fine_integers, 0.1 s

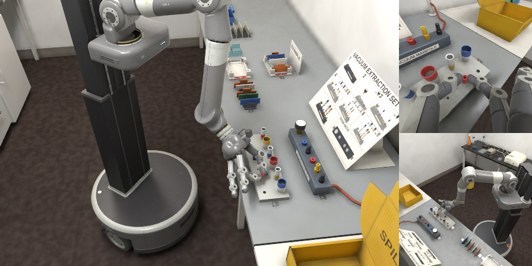R 706 -98 48, 82 -11 -56, -12 -99 2, 7, tips 0 -18 176, 30 117 163, 0 13 177, -30 120 161. Base. Camera 1005 -917 1006, -42 62 -67, 84 54 -3
70618,-9815,4836,27082,-1488,14296,731,0,-1797,17572,3034,11734,16334,0,1264,17711,-3034,12041,16054,0,0,0

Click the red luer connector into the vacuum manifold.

70923,-9372,7523,27042,-1604,14271,0,0,71,16721,3034,11134,16834,0,-1308,16419,-3034,11241,16654,2,0,-2
